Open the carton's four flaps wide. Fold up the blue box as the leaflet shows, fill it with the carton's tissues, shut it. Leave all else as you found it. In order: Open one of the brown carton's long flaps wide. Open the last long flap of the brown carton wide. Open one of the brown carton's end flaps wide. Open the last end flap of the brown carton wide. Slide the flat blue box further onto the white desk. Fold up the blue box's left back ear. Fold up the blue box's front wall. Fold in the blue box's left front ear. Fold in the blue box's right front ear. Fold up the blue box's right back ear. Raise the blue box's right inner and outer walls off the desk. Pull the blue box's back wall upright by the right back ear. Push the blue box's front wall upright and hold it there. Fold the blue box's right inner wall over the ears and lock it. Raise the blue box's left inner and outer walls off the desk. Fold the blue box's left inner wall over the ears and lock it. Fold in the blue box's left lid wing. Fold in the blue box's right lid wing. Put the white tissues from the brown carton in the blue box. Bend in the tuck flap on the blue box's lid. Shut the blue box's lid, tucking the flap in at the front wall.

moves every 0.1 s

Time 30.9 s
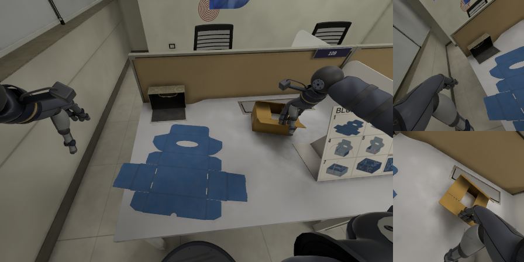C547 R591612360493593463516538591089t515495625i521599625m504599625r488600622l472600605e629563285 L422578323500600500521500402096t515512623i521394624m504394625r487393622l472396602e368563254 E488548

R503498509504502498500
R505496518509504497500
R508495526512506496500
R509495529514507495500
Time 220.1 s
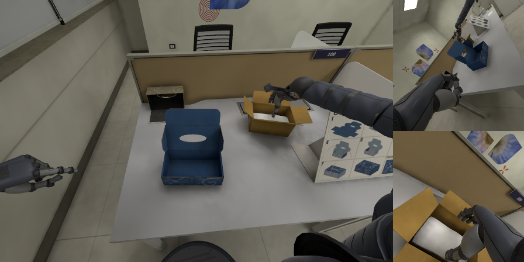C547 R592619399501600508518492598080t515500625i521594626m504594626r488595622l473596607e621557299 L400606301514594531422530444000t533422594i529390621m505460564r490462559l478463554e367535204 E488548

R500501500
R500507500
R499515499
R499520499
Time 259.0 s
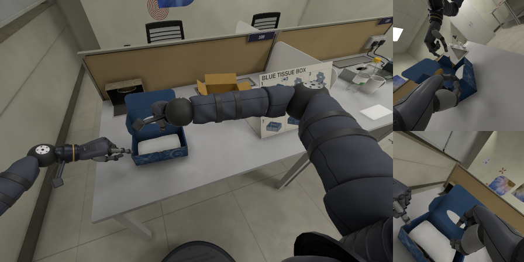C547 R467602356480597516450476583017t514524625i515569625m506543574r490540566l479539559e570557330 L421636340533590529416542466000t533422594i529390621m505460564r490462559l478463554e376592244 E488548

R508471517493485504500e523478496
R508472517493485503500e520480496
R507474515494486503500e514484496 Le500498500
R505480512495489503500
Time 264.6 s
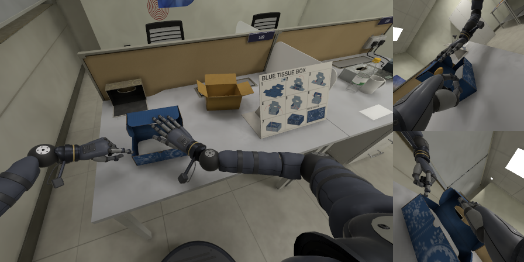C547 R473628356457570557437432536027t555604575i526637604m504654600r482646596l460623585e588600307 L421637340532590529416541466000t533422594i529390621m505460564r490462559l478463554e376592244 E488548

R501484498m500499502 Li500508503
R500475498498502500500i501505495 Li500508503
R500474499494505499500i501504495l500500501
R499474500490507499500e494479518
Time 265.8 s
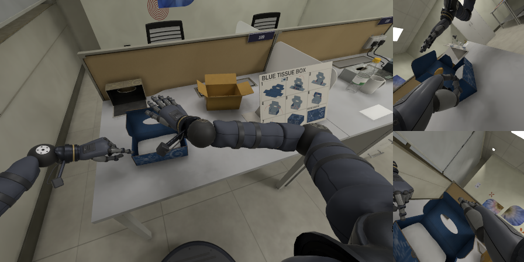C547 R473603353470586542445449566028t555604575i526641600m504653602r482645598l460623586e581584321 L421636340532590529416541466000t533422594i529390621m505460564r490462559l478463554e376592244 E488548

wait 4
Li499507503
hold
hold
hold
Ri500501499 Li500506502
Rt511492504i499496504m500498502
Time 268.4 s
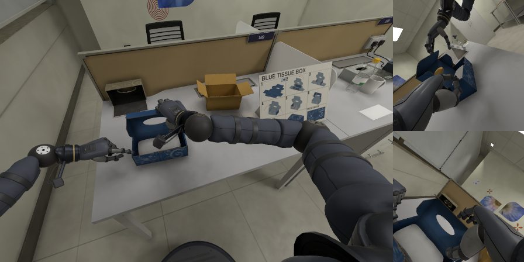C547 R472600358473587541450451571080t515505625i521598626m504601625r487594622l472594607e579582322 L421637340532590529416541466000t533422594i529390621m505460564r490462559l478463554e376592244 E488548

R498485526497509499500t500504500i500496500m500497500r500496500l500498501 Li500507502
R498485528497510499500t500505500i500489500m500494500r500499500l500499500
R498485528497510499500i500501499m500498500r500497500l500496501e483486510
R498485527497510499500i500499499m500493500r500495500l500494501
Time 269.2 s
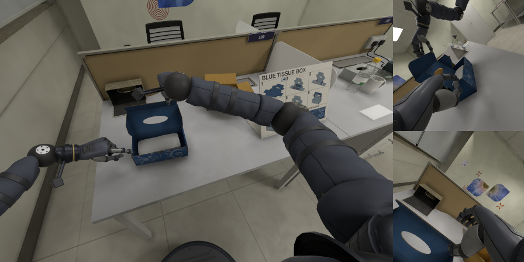C547 R472587382488592538472460587059t516514625i521587626m504588626r487585622l472588609e564572329 L421636340532590529416541466000t533422594i529390621m505460564r490462559l478463554e376592244 E488548

R499488523496508499500t499500500i500499500m500499500r500498500l500498500 Li499509503
R500496515495506499500t500507499i500493500m500494500r500496500l500495500
R500503507495504499500t499491501i500499500r500499500l500499500
R500507501496502499500t500492500i500499500
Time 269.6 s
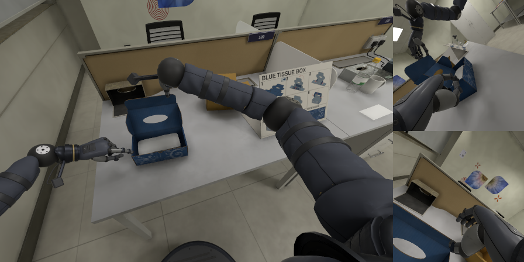C547 R472586387492594532478467592051t515516624i521582626m504583625r487582622l472584609e558569330 L421636340532590529416541466000t533422594i528391621m505460564r490462559l478463554e376592244 E488548

R501509497496500498500t499491500e500499500
R502513493494500498500t500497500e502499500
R504514487493500498500
R505514479492500498500t500501500
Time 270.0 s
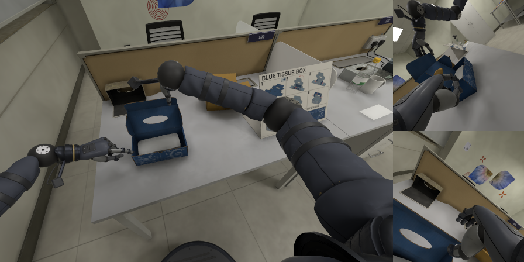C547 R473592382495597524477476594056t515511624i521582626m504582625r487583622l472585609e558569330 L421636340532590529416541466000t533422594i528391621m505460564r490462559l478463554e376592244 E488548

R506517474491500498500 Li500509503
R506524471489500498500
R506528473488500497500
R504526482488500497500 Li500508503
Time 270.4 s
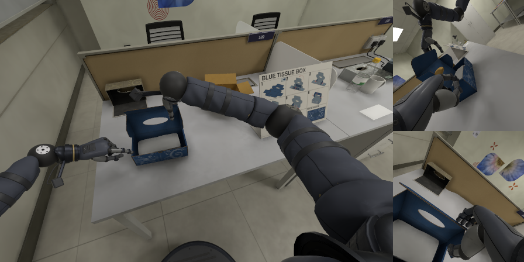C547 R476602370498600508477491597056t515511624i521582626m504582625r487583622l472585609e560574329 L421636340532590529416541466000t533422594i529391621m505460564r490462559l478463554e375592244 E488548

R502523491489500497500
R501520496489500497500 Li500507503
R501518498487500496500
R500516498484500496500
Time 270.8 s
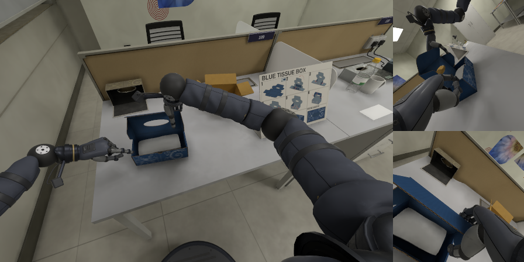C547 R476609368503600491477510597060t515510624i521586626m504585625r487584622l472585609e558577328 L421636340533590529416542466000t533422594i529391622m505460564r490462559l478463554e376592244 E488548

R500516498482500496500e487497501 Li500507502
R501520496480500495500t501506500i500496500m500497500r500499500l500497500 Li500506502
R502523494485500496500t501514500i500490500m501492500r500498500
R502521491498500499500i500489500m501493499r500499500l501500500
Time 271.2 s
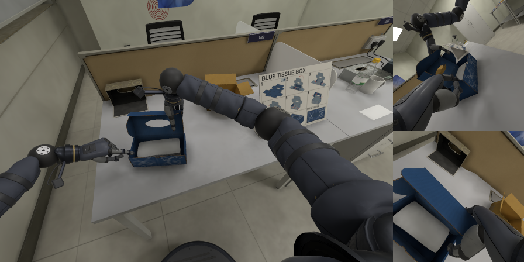C547 R477613366506596473478528593058t516513624i521588625m504585626r487585621l472582609e554576328 L421637340532590529415541466000t533422594i529392622m505460564r490462559l478463554e376592244 E488548

R503518489508500501500t499507500i500493500m500498499r500499500l500501500
R503521487511499502500t499505500m500498500
R504524488511499502500i500493501m500498500
R505526489510499501500r500499500
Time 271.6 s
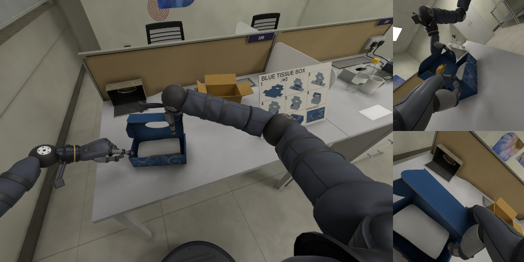C547 R477615364500600495477505597058t517514624i520590624m504583625r487584621l472584609e560581327 L421637340532590529415541466000t533422594i529392622m505460564r490462559l478463554e376592245 E488548

R505525491507499500500 Li500504501
Rr500499500 Li499504501
R504522497496499499500 Li499503501
Rt499505500i500492501 Li499503500
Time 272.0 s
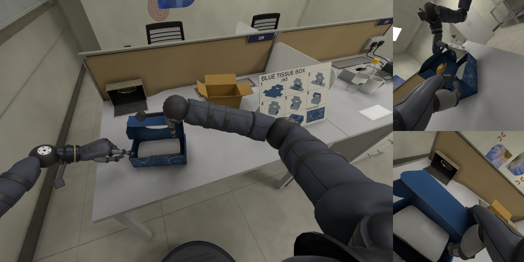C547 R477616363498600503477496597058t517513624i520591624m504583625r487584621l472585609e563583326 L421637340531590529415540466000t533422594i530391622m505460564r490462559l478463554e376592245 E488548

Rt499504500r500499500l501499500
Li498503501
Rt498503500 Li498504501
Rt498504500
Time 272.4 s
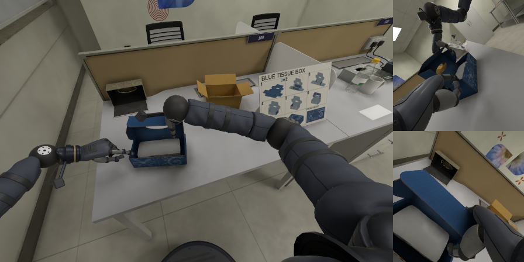C547 R477616362498600503477497597060t517511623i520591624m504583625r487583622l472584609e563583326 L421638340531591529415540466000t533422594i529391621m505460564r490462559l478463554e376592245 E488548

Rt498506500r500499500 Li498504501
Rt498508500i500491501
Li498503502
Rr500499500
Li498504502
Rt498505501
Ri501492501
Rt498504500
Rt499507500r500499500
Rt499508500i500491501
hold
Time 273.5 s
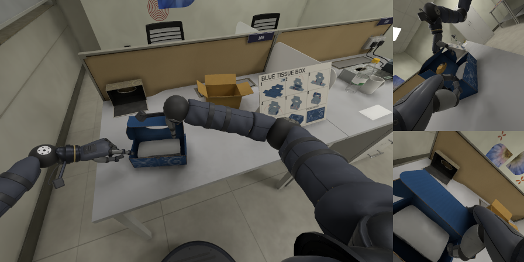C547 R477617362498600503477497597060t517512624i521590624m504583625r488580622l472584609e563583326 L421637340531591529415540466000t533422594i529390622m505460564r490462559l478463554e376592245 E488548

Rr500499500
hold
Li498503501
Rr500499500
R502518499496499498500t499504500i500495501 L499499503
R500515500499500499500t500501500i500499500r500501500l500499500 L499494503
R499511500500500500500t500498500i500501500m500502500r500502500l500502500 L500489501499499500500
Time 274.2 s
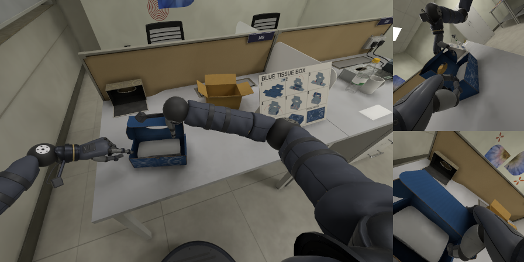C547 R477617362498600505478495597062t517511623i520592623m504583625r488580622l472585609e563583326 L421635340531591529415540466000t533422594i527392622m505460564r490462559l478463554e375592244 E488548

R499506500t500497500i500502500m500503500r500504500l501500500 L505488495
R500502500t500497500i500502500m500505500r500504500l501504500 L511491489499498499500i501498499
R500500500498499499500t499493501i500504501m500507500r500510500l500510498e500495502 L515498482498496498500i502497499
R500500500t498489501m500508500r500512500l501510497 L518502479498496498500
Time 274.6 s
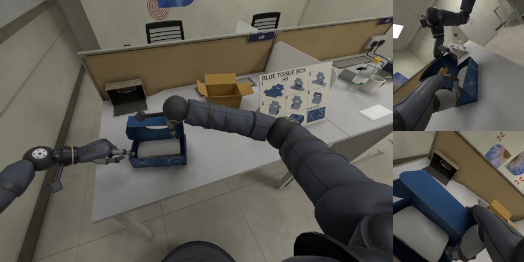C547 R477616362498600504478496597076t518503624i520598624m504590625r487589622l470595607e563582325 L426633334531591528417540461000t533422594i528391622m505460564r490462559l478463554e373589239 E488548

R499499500t497490500i501502502m500506500r500509500l502505498 L519503477498496498500
R499498501t497495500i501501502 L520503478498496498500
R499497501t497499500i501499501l502500500 L521504480498496497500e495493487
R500493500t498502501i500497501m500499500r500498500l501501500 L523505485498495498500
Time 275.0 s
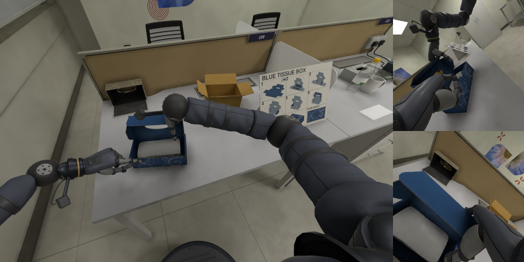C547 R477615362499600503478497597089t514493623i521601625m504594625r487595622l473597606e563581326 L435634325532591527421542455000t533422594i529390621m505460564r490462559l478463554e371586232 E488548

R500486500t501512502i500493501m500498500r500496500 L524507489498494498500
R500478501t502513502l499499500 L526507494498494499500
R500471502t501509501i500496501r500502500l499499501 L526509498498494499500
R500466501t500496499i500498500m500502500 L525508501499494499500
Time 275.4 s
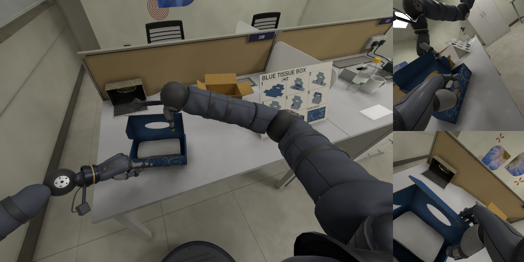C547 R477604362499600503477497597073t516506625i521595626m504592625r487593622l472595607e562578327 L446637323531591528426541447000t533422594i529390621m505460564r490462559l478463554e371586232 E488548

R500466501e496480506 L525509502499494499500
R500470504499501500500 L526509502499494499500
R500478510497504499500 L526508502499494499500
R501487516495506498500 L525508501499494499500
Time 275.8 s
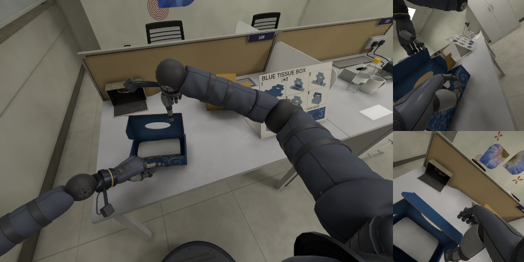C547 R477593365499600500481500598079t515499624i521594626m504594625r487595622l472595607e559571330 L457641324530591529432542440000t533422594i529390621m505460564r490462559l478463554e374592237 E488548

R501494521493508498500 L523508502499495500500
R501498522493509499500 L520507502499495500500
R501500518494507499500 L516506502499496500500
R501501512496505499500 L510504501499497500500
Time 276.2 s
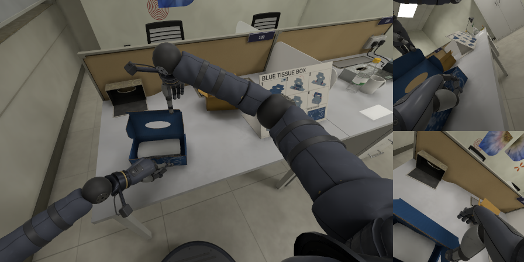C547 R477592373501600490492510599080t515499624i521594626m504594625r487595622l472596607e553567330 L465644324529591529436541435000t533422594i529390621m505460564r490462559l478463554e381602236 E488548

L504502500
R500500501
L500500500
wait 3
R501500500
hold
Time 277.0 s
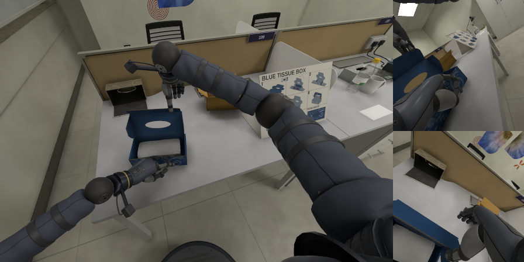C547 R478592374501599490493510599080t515499624i521594626m504594625r487595622l472596607e552567330 L465644324528591529436540434000t533422594i529390621m505460564r490462559l478463554e383604236 E488548

hold
hold
hold
R500494500t500508500i500494499m500492500r500493500l500496502 L502500502
R500489500t500513500i500490499m500488500r500488500l500492502 L505500505500499500500
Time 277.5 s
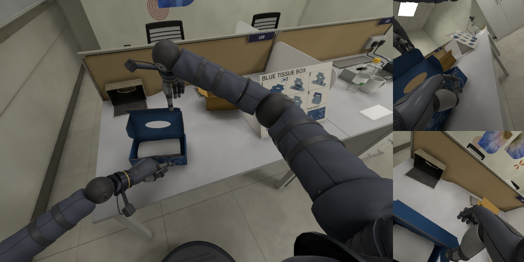C547 R478591374501599490493510599071t515503624i521590625m504589625r487590622l472593608e552566331 L466644325528591529436541434000t533422594i529390621m505460564r490462559l478463554e383604237 E488548

R500488501t500512500i500489500m500488500r500488500l500491502 L505500506
R500490502t500502500i500498500m500499500r500494500l500492501 L504500506
R499494505t500512499i500493500m500497500r500495500l500494500 L503499505
R499498507t501523497i500487499m500494499r500497500 L502500504
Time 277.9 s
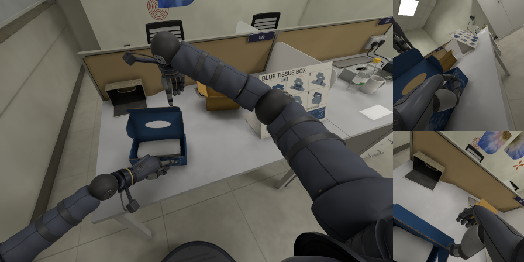C547 R477587375501599490493510599049t515516624i521580625m504582625r487580622l472582609e551564331 L467644327528591529437540434000t533422594i529390621m505460564r490462559l478463554e385606239 E488548

R499501508t500501500i500497500m500497500 L501500503
R499504509t500501500i500498500m500497500 L501500502
R499511509498500500500t499490501i500504500m500500501 L501500501
R500517508496499500500i500502500
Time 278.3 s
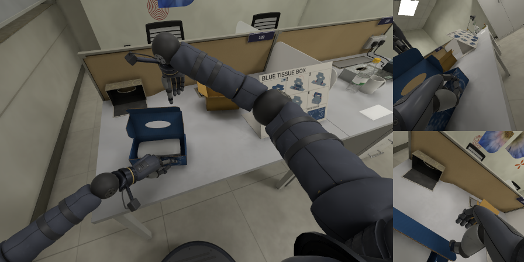C547 R477591379501599487493513599045t515518624i521577625m504578625r488579622l472581609e550564331 L468644328528591529437540434000t533422594i529390622m505460564r490462559l478463554e385607240 E488548

R500518498495499500500
R501517487494500499500
R502515484492500499500
R502514485491500499500
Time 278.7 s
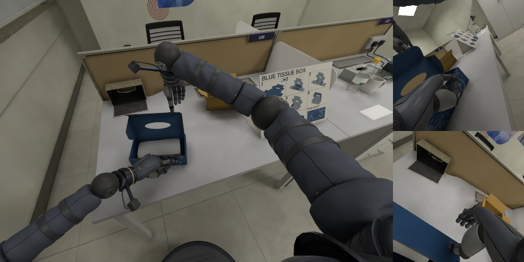C547 R478598374502597477493523597048t515515624i521578625m504579626r488579622l472581609e550568330 L468644328528591529437541434000t533422594i529390622m505460564r490462559l478463554e385607240 E488548

R501513488492500500500e502505499
R500514491493500500500e500505499
R501512494494500499500e498504499
R501511495495500499500e500503499
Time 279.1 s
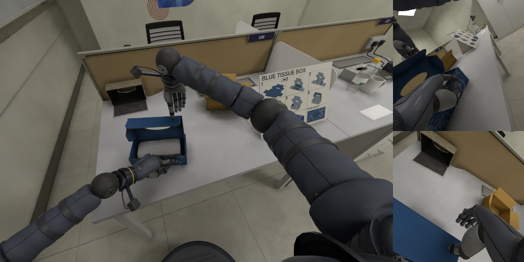C547 R478603370503595468493533594049t515514624i521578625m504579626r488579622l472581609e549570330 L468644328528591529437541434000t533422594i529390622m505460564r490462559l478463554e385607240 E488548

R501508491498500500500e507501500
R501506485501500500500t500502501e512498501
R502505482504500500500
R502507481505500501500
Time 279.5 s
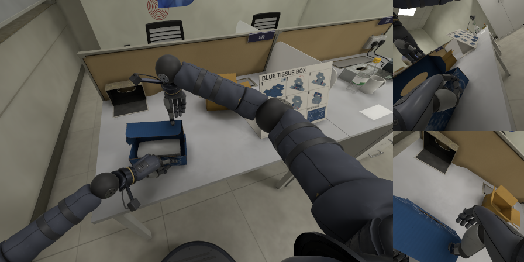C547 R478605364503595470493530595050t515514625i521578625m504579626r488579622l472581609e553570330 L468644328528591529437541434000t533422594i529390622m505460564r490462559l478463554e385607240 E488548

R501509482506500501500t501503500
R501509485506500500500
R501506491t501504499
R500503498501500500500
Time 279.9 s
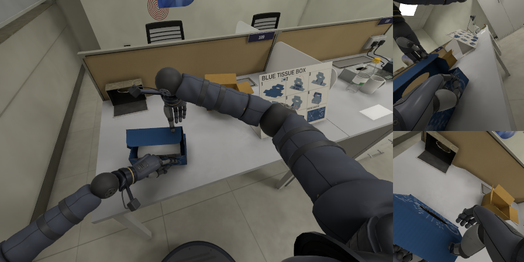C547 R479607359502597476493524597049t515515625i521578625m504579626r488579622l472581609e557573329 L468644328528591529437541434000t533422594i529390622m505460564r490462559l478463554e385607240 E488548

hold
R500501501
Rt501504500
R500501500t501500500i500504501m500504500r500504500l500503500
R500501496t501499500
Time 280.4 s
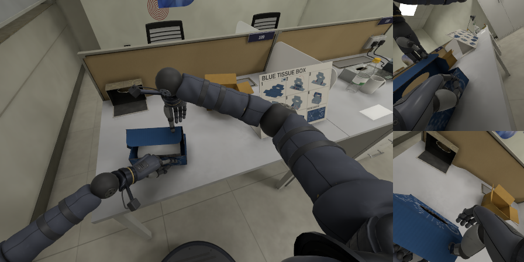C547 R479608358502597476493524597051t515514624i521581626m504581626r487581622l472583609e557573329 L468644328528591529437540434000t533422594i529390622m505460564r490462559l478463554e385607240 E488548

R500502492500500500500t500498500i500503500l500503500
R501503489499500500500t500498500
R501503487498500500500
R501504487t500498500
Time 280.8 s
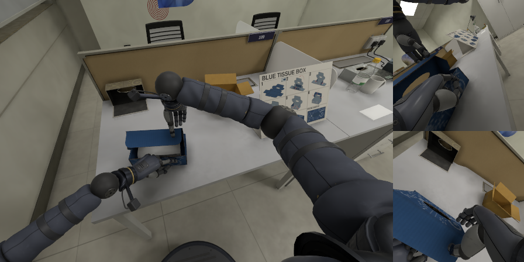C547 R479609353502597474493526596055t515512624i521583625m504582626r487583622l472585609e558575328 L468644328528591529437540434000t533422594i529390622m505460564r490462559l478463554e385607240 E488548

R501505489
R501508492504500500500
R500511496508500500500
R500512500508500500500
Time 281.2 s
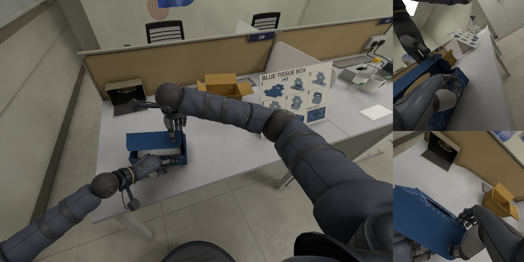C547 R479612351502598481493519598057t515511624i521583625m504582626r487583622l472585609e559577328 L468644328528591529437540434000t533422594i529390622m505460564r490462559l478463554e385607240 E488548

R500512503505500501500
R500512503
R500513503502500500500e502502499
R500512502504500500500
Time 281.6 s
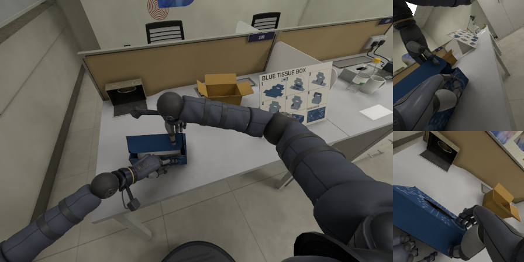C547 R479618352502599485492515599059t515509624i521583625m504583626r487583622l472585609e560580327 L468644328528591529437540434000t533422594i529390622m505460564r490462559l478463554e385607240 E488548

R500510499506500500500t501502501
R500509495509500501500t501503501
R500508495510500501500i500499500r500497500l501497500
R500506496506500501500t501510500i500496500m500498500r500495500l501494500
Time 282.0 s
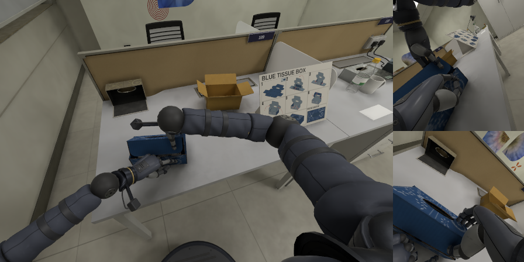C547 R479621351500600498492502600059t515509625i521582625m504583625r488581622l473583609e561582326 L468644328528591529437540434000t533422594i529390622m505460564r490462559l478463554e385607240 E488548

R500503499t501509499r500495500l500495500
R500502500500500500500m500497499
hold
Rt500505500m500498500
